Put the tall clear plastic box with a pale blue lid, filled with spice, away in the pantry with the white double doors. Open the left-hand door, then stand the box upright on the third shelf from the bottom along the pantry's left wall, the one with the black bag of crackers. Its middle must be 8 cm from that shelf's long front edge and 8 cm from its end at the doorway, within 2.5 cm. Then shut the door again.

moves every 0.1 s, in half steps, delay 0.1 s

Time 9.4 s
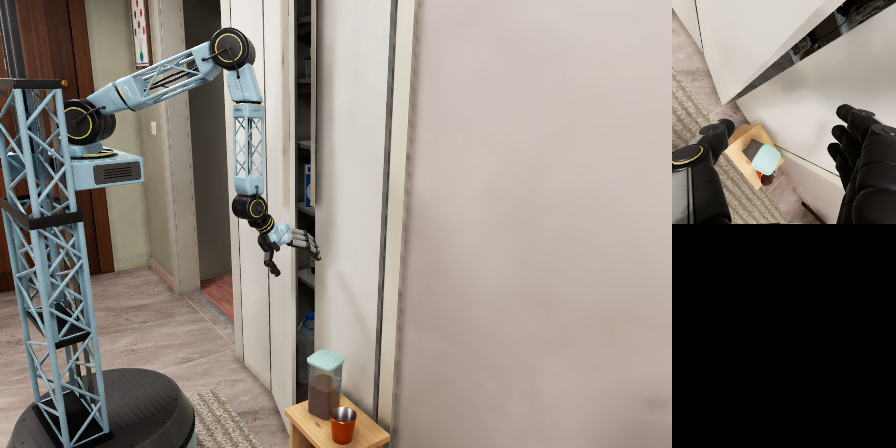C516 R467649652548578540586449498134t500420676i530578678m500578678r470578678e423482639

R486526519511490499500
R477548535518484501500
R474564547524480505500
R473572557524476511500
R474572561522474517500e523580478
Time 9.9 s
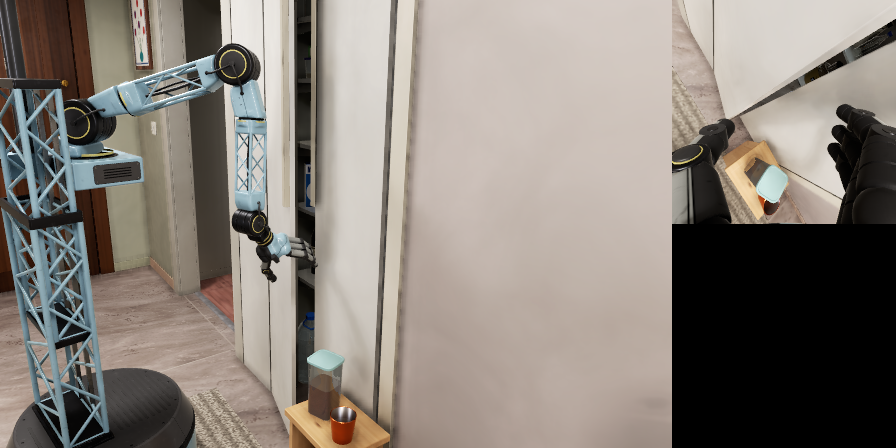C516 R462661661538572557588452502134t500420676i530578678m500578678r470578678e429497631

R478560560520474523500e519570493
R480550553515474527500e515558513
R487538544511476528500
R489530536507478527500
R492522527503480526500
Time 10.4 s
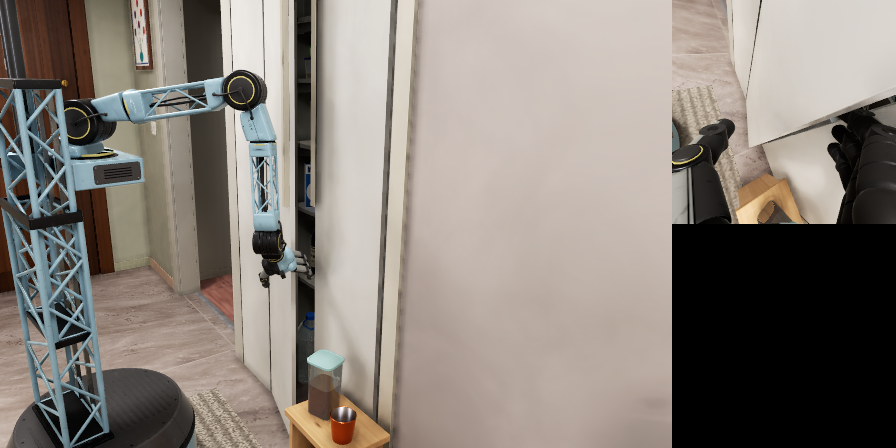C516 R457673674508570571594472517134t500420676i530578678m500578678r470578678e433512635

R492514519502484521500
R481508509502490513500
R468506497500498506500
R455504489500502500500
R448504485499504496500
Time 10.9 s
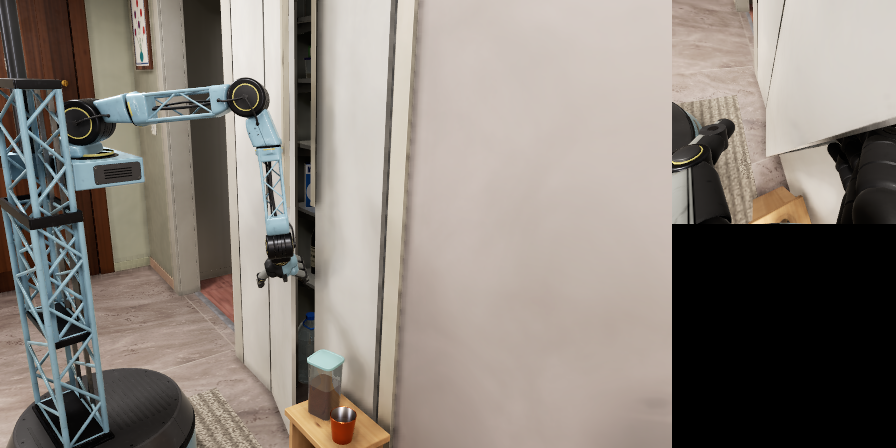C516 R452676676496570572596482523134t500420676i530579678m500578678r470578678e433515639

R442504483500504494500i500499500
R436504483500506494500i500498500e496486463
R426504483498508493500i500497500e495486459
R413504483496508491500e495490455
R398504485496508491500
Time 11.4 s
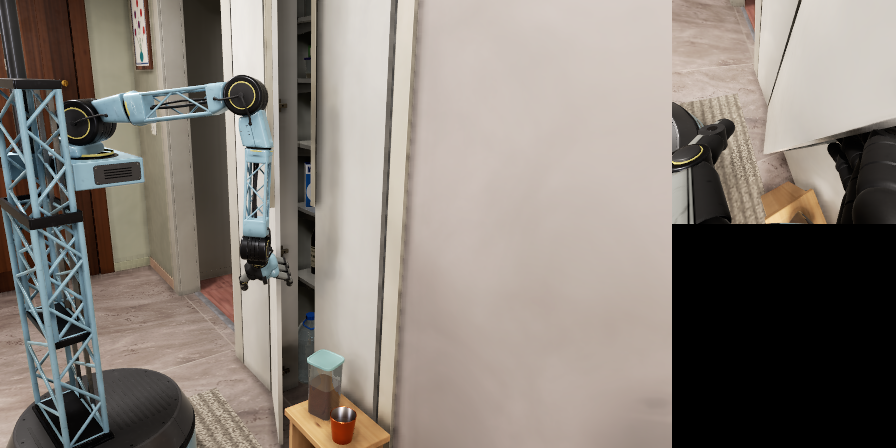C516 R435676671504571571596477518134t500420676i530578678m500578678r470578678e433513630

R386504490496508491500
R380504496496508493500i500498501
R380502503496506493500
R381502509495502494500
R382502518495500496500
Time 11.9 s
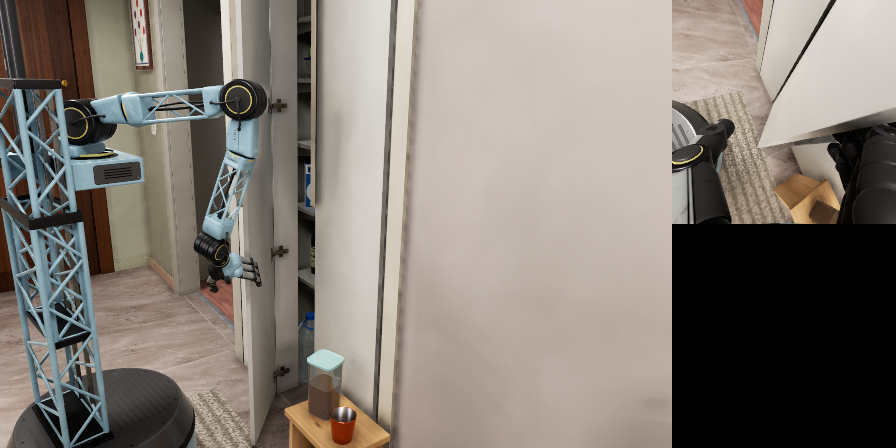C516 R406677670512572568595471513135t500420676i530578678m500578678r470578678e433518624

R384500527492498498500
R386498533492496500500e507536546
R389498538493494502500i500496501e508538559
R395498544495492503500
R410498545494492505500i500494501
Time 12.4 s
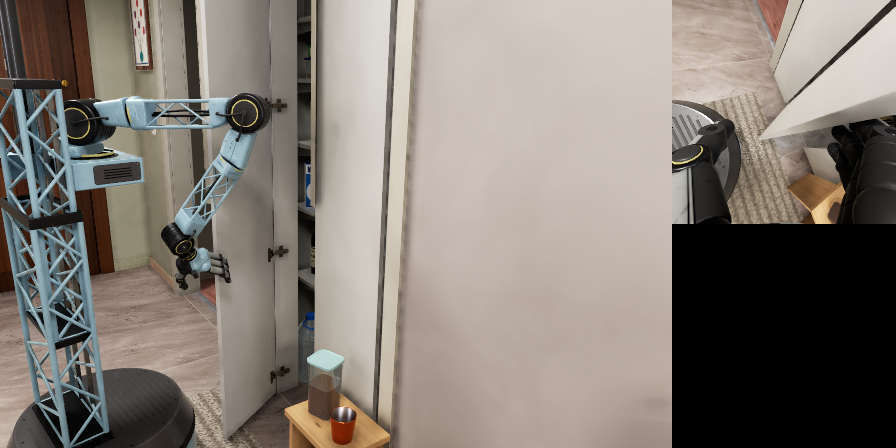C516 R378676678510576564595472518135t500420676i530580678m500578678r470578678e435528635

R423498542494492505500
R441496539495492503500i500495501
R453496534495492503500
R467498526495496503500
R483498516495502503500i500500501
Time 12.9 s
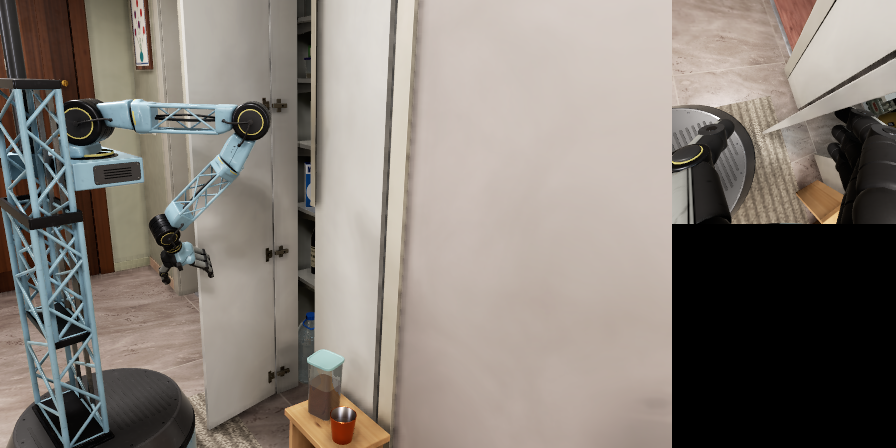C516 R363675686505580560594476524135t500420676i530575679m500578678r470578678e435533649

R509496496492514500500i500501500
R536494475490524499500i500503499
R555494462488532499500
R562494458486536498500
R564494458486538498500
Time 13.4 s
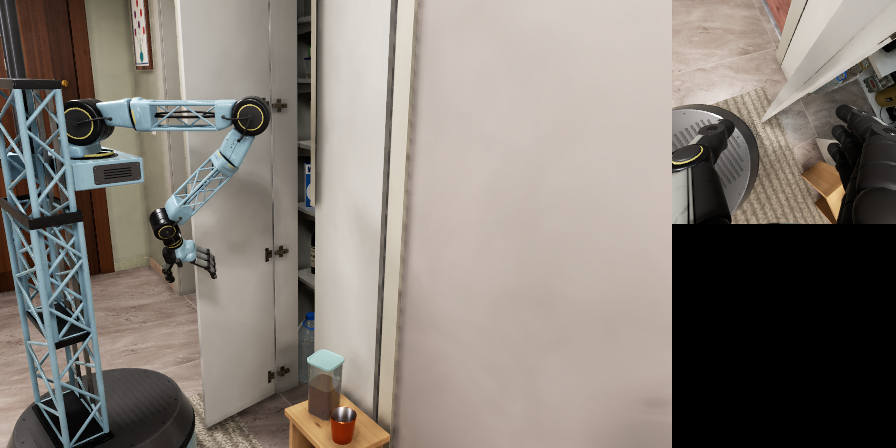C516 R373674680517585551597477506135t500420676i530577678m500578678r470578678e434527647

R564492458485538500500
R567492457485538502500
R564492458484538504500
R561494462486536504500
R556494466488532505500
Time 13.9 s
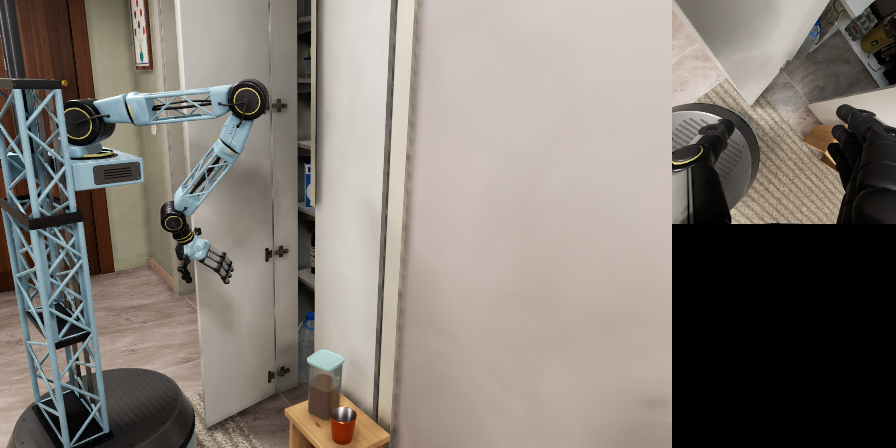C516 R390672670528590532595479476135t500420676i530578678m500578678r470578678e433513642

R543496473491524504500
R528498481493516502500
R513500491
R505500497
hold
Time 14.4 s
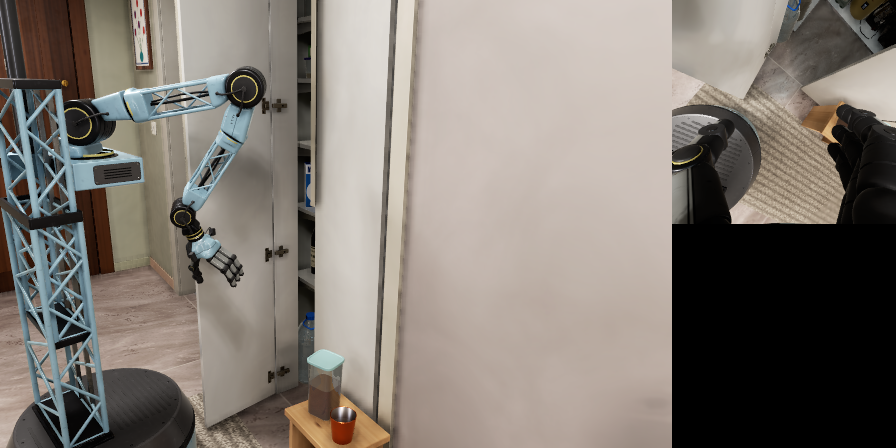C516 R397671665530592524592479465135t500420676i530578678m500578678r470578678e432507642

hold
hold
R500504500
R498512499e499504504
R498522499e499516504
R498534501e499526504
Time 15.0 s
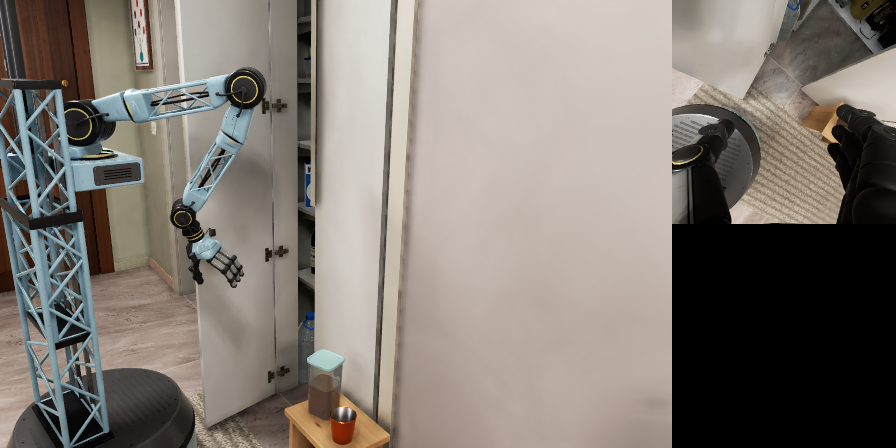C516 R397673665530592524592479466135t500420676i530578678m500578678r470578678e432509643

R499542502e498536499
R500554500e500546500
R500560500e502554501
R498556499e502550501
R498548499e500542500
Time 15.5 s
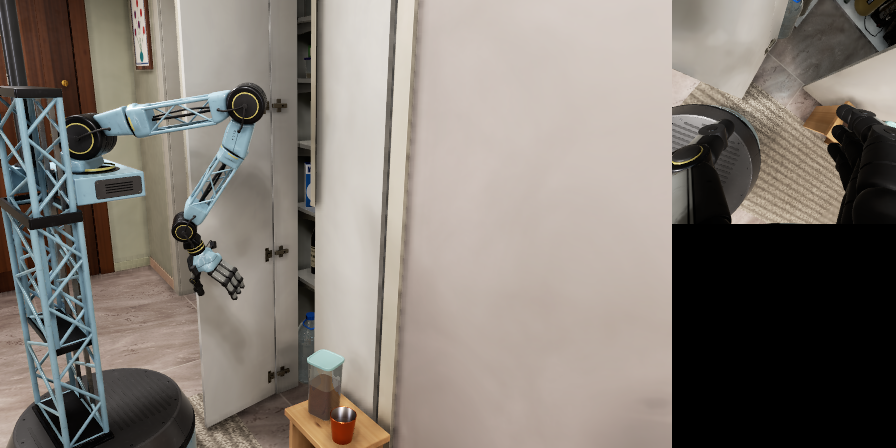C516 R397686666530592524592479466135t500420676i530578678m500578678r470578678e432522643

R498544499e498538499
R498546499e498540499
R498548501e498540499
R500550500e500544500
R500544500e500538500
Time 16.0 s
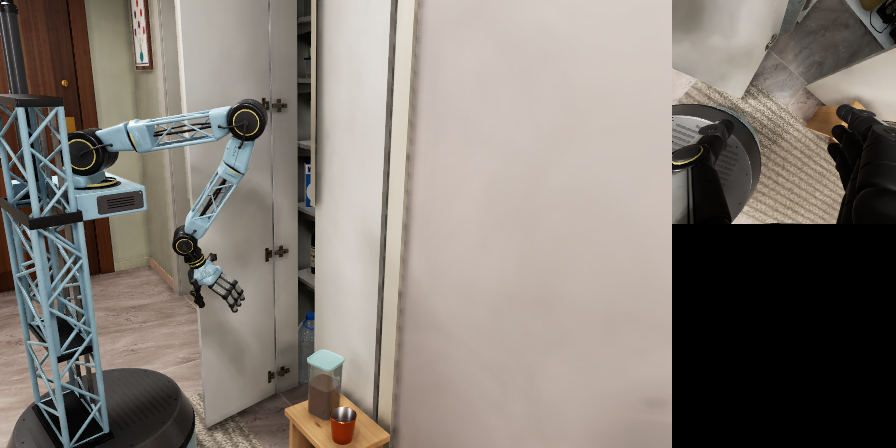C516 R397698665530592524592479466135t500420676i530578678m500578678r470578678e432534643

R498536499e498530499
R498538501e498530499
R498544501e498536499
R500550500e500542500
R500546500e500540500
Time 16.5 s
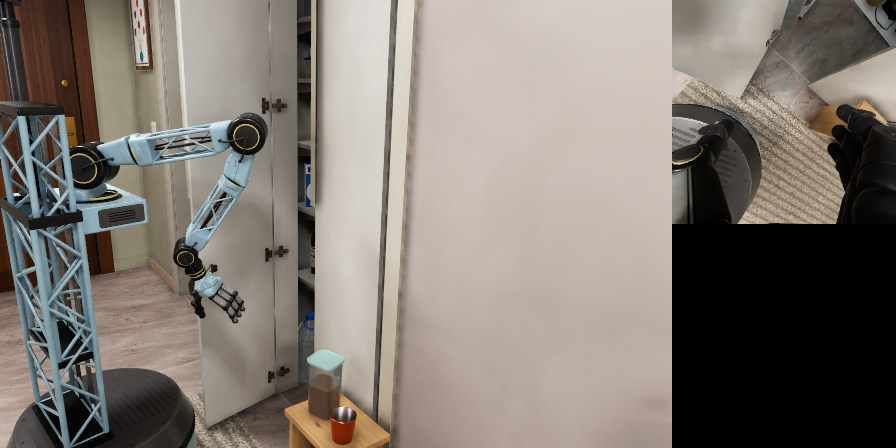C516 R397708666530592524592479466135t500420676i530578678m500578678r470578678e432544643

R498540499e498534499
R498540499e498534499
R498544499e498536499
R500546500e498538501
R500542500e498532501
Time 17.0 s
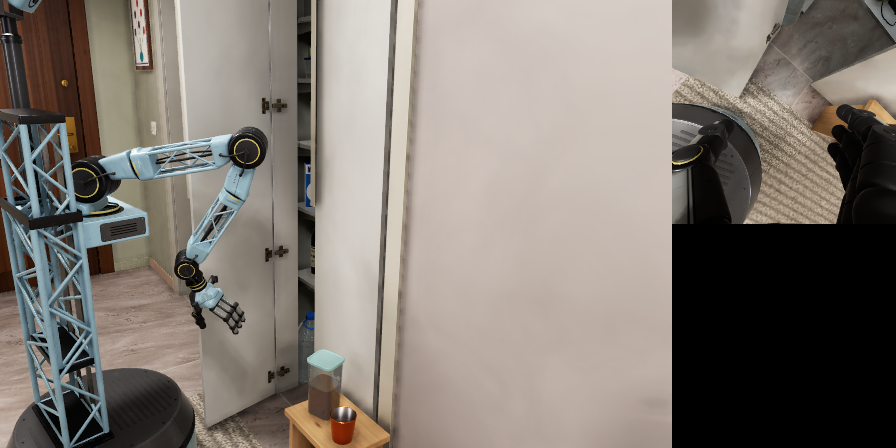C516 R397719665530592524592479466135t500420676i530578678m500578678r470578678e432555643

R500532500e496524499
R498520501e498512499
hold
hold
R502502499500502500500
R511502497500508500500
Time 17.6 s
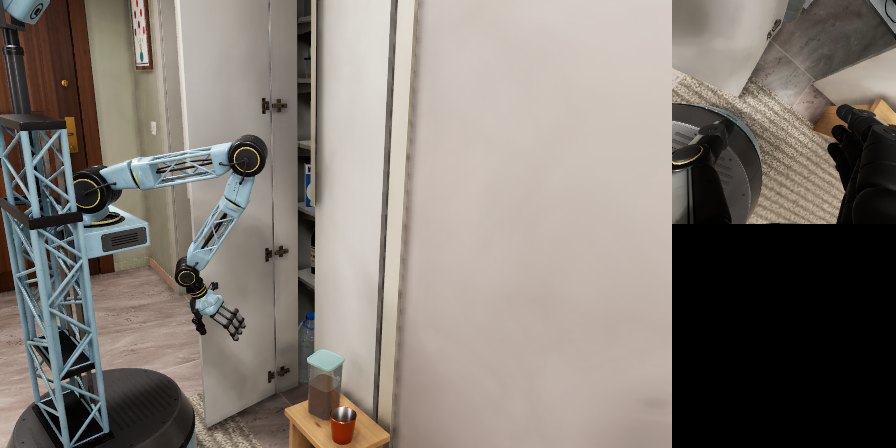C516 R397723666530592524592479466135t500420676i530578678m500578678r470578678e432559643

R520500495501514498500
R535498494499522496500
R546498491500528494500
R555496489500534494500
R556498485500538492500
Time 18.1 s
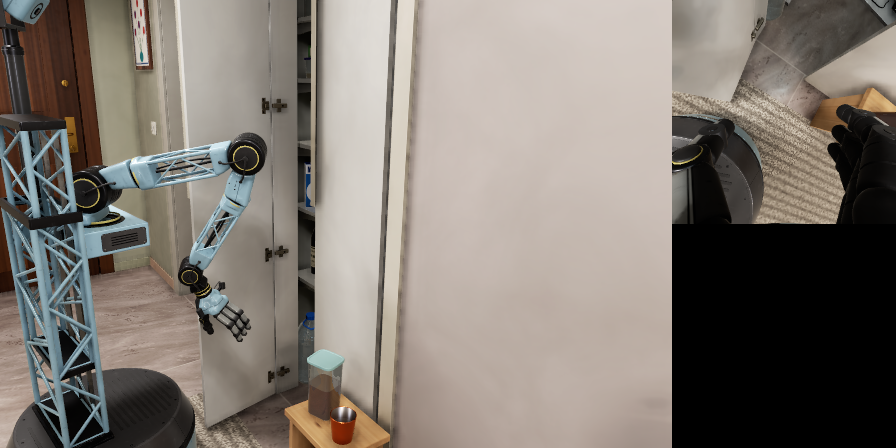C516 R405722664536591518584477450135t500420676i530578678m500578678r470578678e431557640

R558498486501538490500
R559500484501538490500
R557498483501538490500
R555500483501538488500
R551502482500536485500
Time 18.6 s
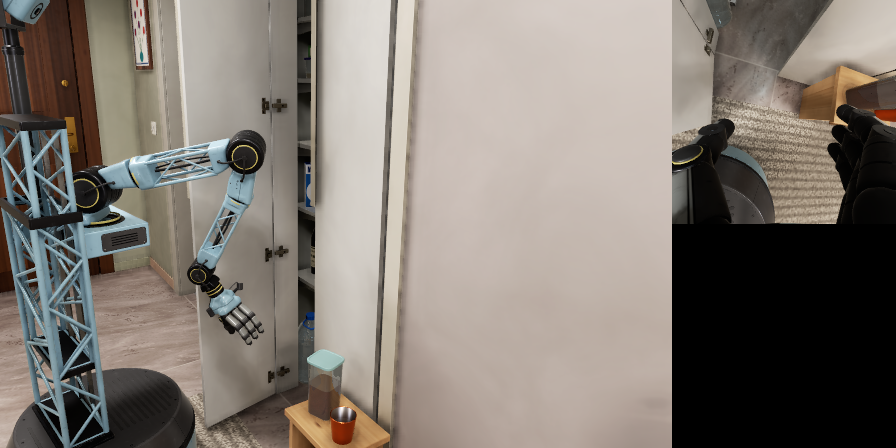C516 R421721660547588505560472425135t500420676i530578678m500578678r470578678e431556638

R551504484500536485500
R549504481502536486500
R549504481503536484500
R547504481501536482500
R547506481502534480500
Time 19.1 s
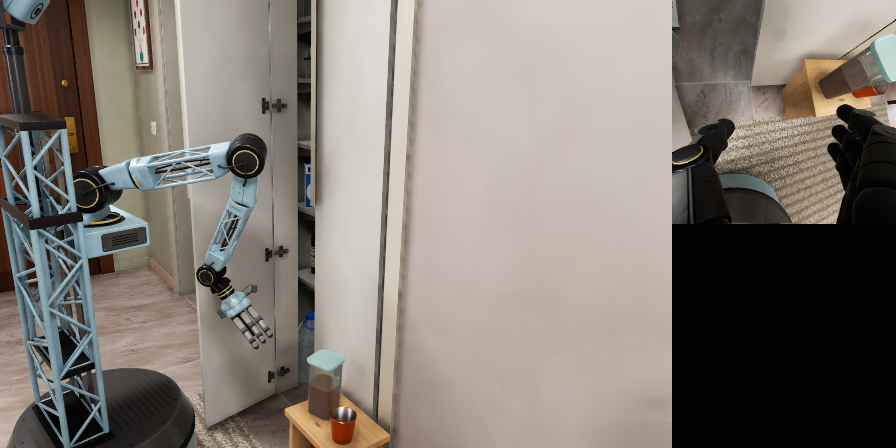C516 R434722655557582490529468410135t500420676i530578678m500578678r470578678e432561637

R545506480502534480500
R544506477502534478500
R544508477502532478500
R542510479503530476500
R540510478503530476500
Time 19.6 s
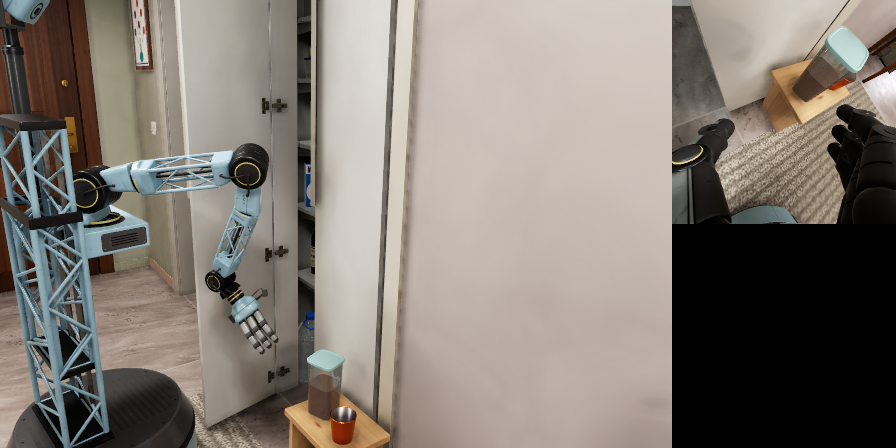C516 R446723649565571474496468405135t500420676i530578678m500578678r470578678e434570636

R538510478502530473500
R538512478502528471500
R538512478503526470500
R536512475505526470500
R536512475505524468500e501558488
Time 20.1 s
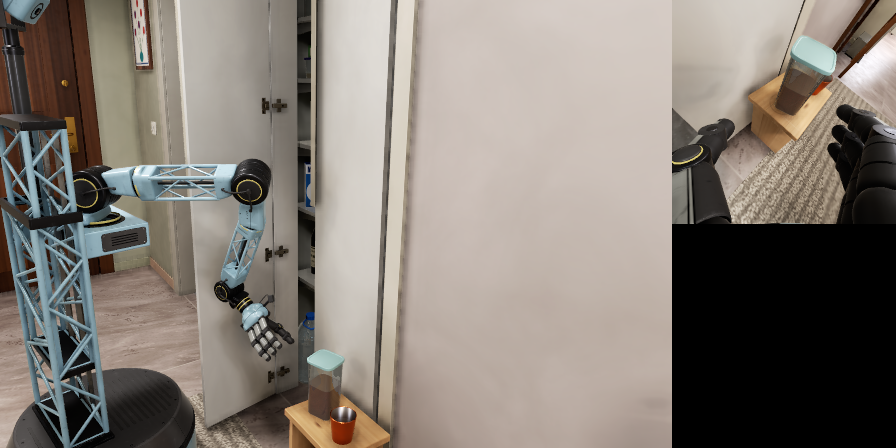C516 R457725643571556458465476409135t500420676i530578678m500578678r470578678e435583635

R534514475503522468500
R531516474503520468500
R528514477503518468500
R523512478503514470500
R517510484503510476500
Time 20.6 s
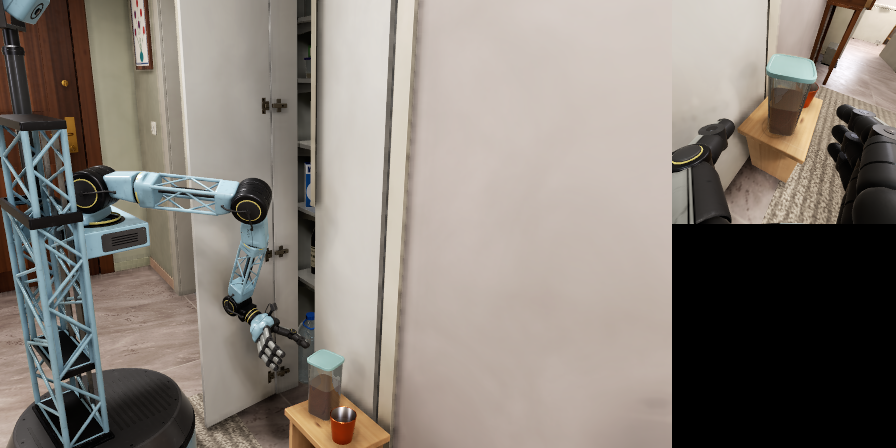C516 R466728636575538446445493417135t500420676i530578678m500578678r470578678e434598633

R512508489503506482500
R506504495
hold
hold
hold
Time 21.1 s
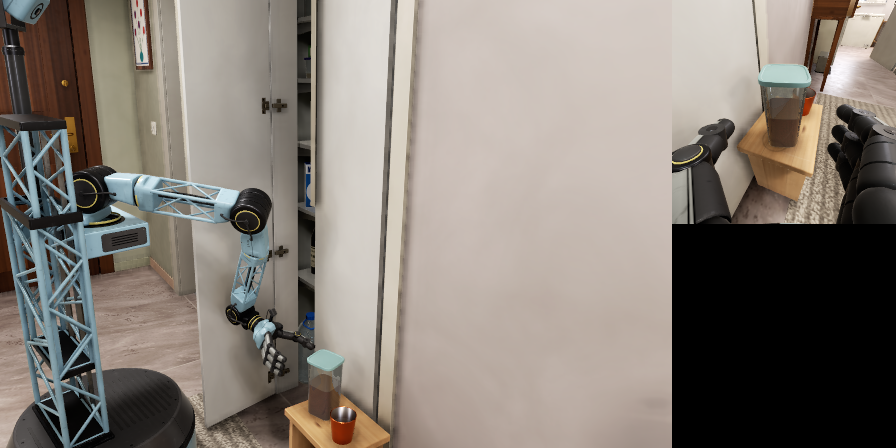C516 R468729634577531444441500419135t500420676i530578678m500578678r470578678e434602633

R508512494499500498500
R518524487497500497500
R530540477495500494500
R535546473495500494500
R538550469495500494500
R541546468495500494500
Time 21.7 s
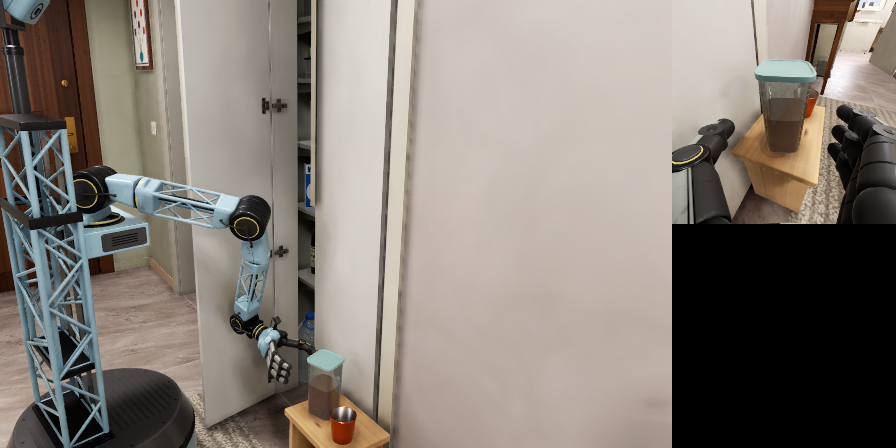C516 R475737630578526443441500419135t500420676i530578678m500578678r470578678e432612634

R543544467495500494500
R543538467497500495500
R538532469497500495500
R535524473
R530520477
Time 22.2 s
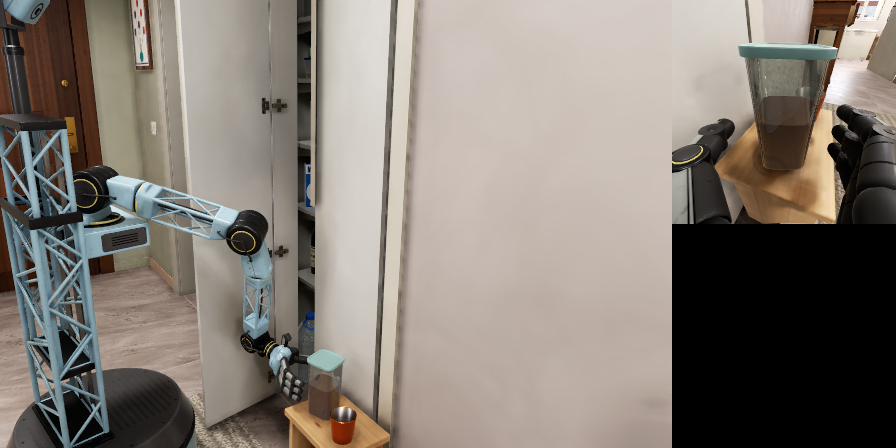C516 R486747622579520442440500420135t500420676i530578678m500578678r470578678e430622633

R525512480
R512508489
hold
hold
Rt500502500i500498500m500499500r500499500
Rt500506500i500494500m500496500r500496500
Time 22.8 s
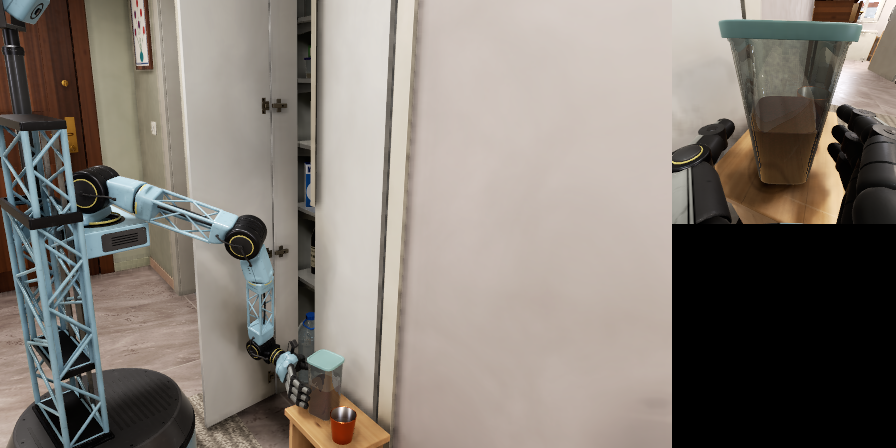C516 R490749619579521442441500420134t500420676i530577678m500578678r470578678e430623632

Rt500509500i500491500m500492500r500492500
Rt500511500i500489500m500490500r500490500
Rt500509500i500489500m500489500r500489500
Ri500488500m500489500r500489500
Rt500505500i500488500m500489500r500489500
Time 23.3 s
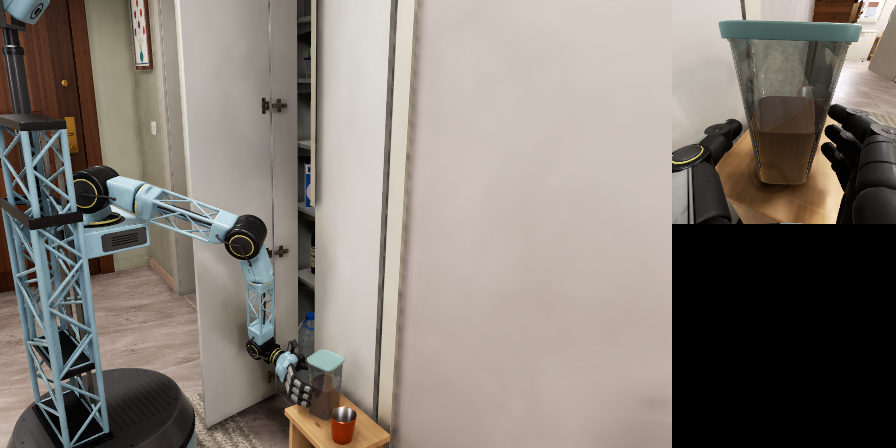C516 R490749618579521442441500420109t500432676i530563678m500564678r470564678e430623632

Rt500506500i500488501m500489500r500489500
Rt500507500i500488501m500489500r500489500
Rt500509500i500495501m500489500r500489500
Rt500509500i500501500m500488500r500488500
Rt500510500m500501500r500501500
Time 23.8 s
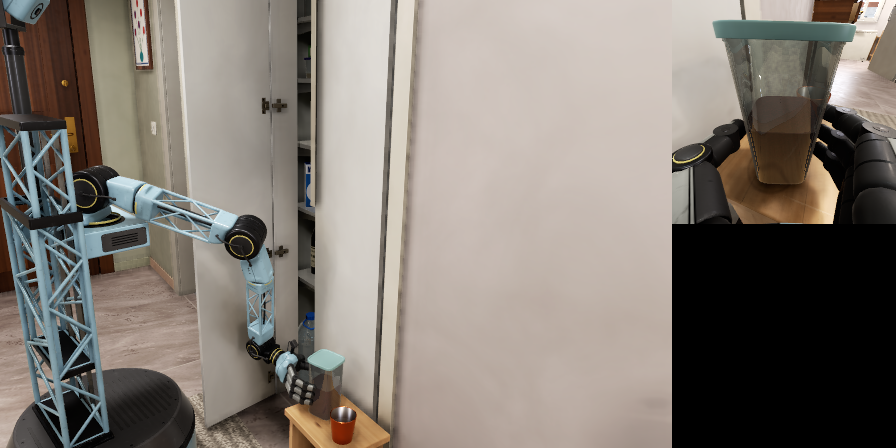C516 R490749618579521442440500420086t500440676i530551679m500550678r470550678e429623632

Rt500498500i500500499m500500499r500500499
R500500500t500508500i500493499m500496499r500496499
Rt500516499i500488499m500488499r500488499
Rt500525498i500486499m500485499r500485499
R500498500
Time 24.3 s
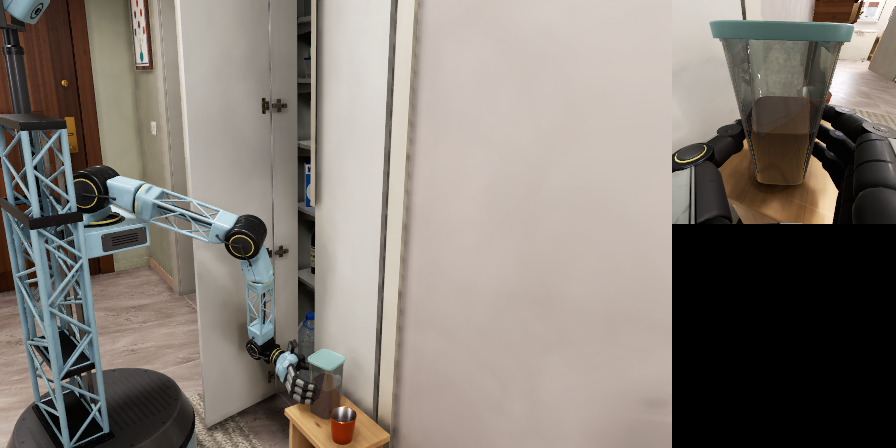C516 R490749619579521442441500420083t500442676i530549678m500549678r470549678e430623632

R500488500t500527497i500486499m500484498r500484498
R500476500
R500462500
R500456500
R499458502
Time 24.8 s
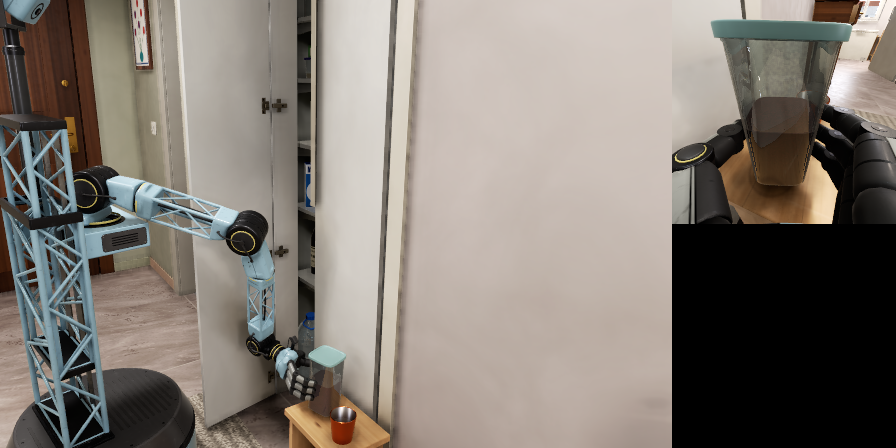C516 R490743618579521442441500420083t500442676i530548678m500548678r470548678e431617631

R498466501
R500478500
hold
hold
R498498501
hold
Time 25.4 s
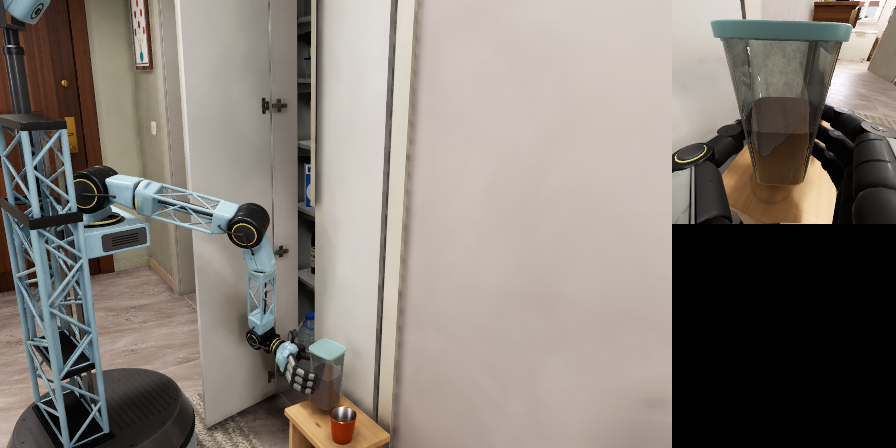C516 R490739618579521442441500420083t500442676i530548678m500548678r470548678e432613631

hold
R491484510499496498500
R479470521499490498500
R467450536499484498500
R455436547498480499500
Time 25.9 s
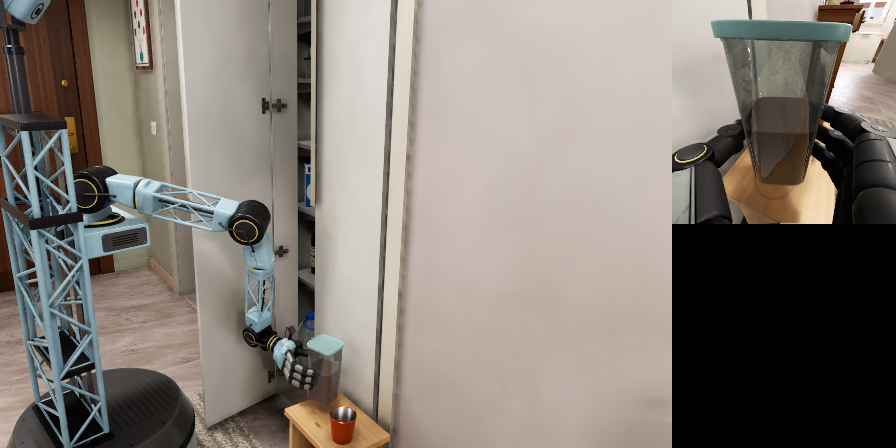C516 R486734622582521447446500416083t500442676i530548678m500548678r470548678e433608632

R450424556500476500500e511426514
R447420561501474498500
R446420563499474498500
R447420568499472498500
R447420568499472498500
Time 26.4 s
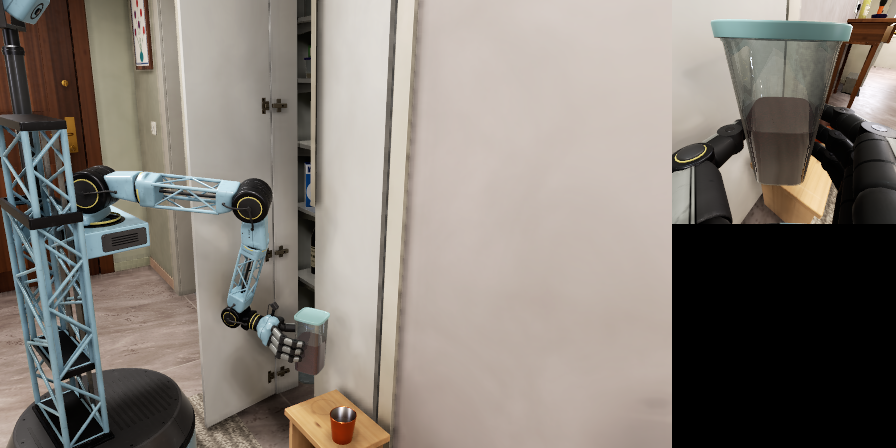C516 R473715638592521467466500406083t500442676i530548678m500548678r470548678e435590638

R449418566499472498500
R451420567499472498500
R453420569499472498500
R455418570501472498500
R458416571501472498500
